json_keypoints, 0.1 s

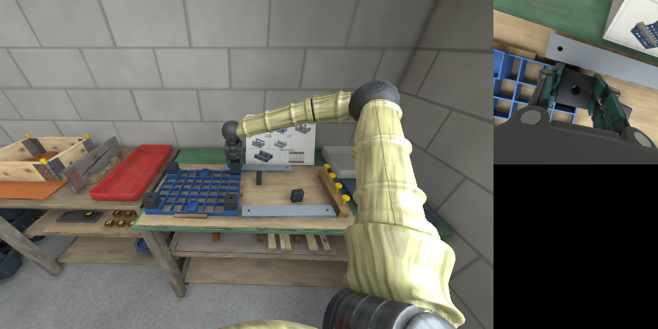R 819 -394 107, 30 -19 -93, -55 -84 -1, 49. Base. Head -31 35. Camera 126 -47 628, 70 -42 -57, -52 -86 0
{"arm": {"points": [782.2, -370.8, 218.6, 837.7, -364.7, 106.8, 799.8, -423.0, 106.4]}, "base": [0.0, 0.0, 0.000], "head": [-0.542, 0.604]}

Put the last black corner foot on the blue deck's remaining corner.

{"arm": {"points": [782.4, -370.5, 216.5, 835.5, -368.2, 104.8, 802.4, -419.0, 104.4]}, "base": [0.2, 0.0, 0.000], "head": [-0.540, 0.605]}
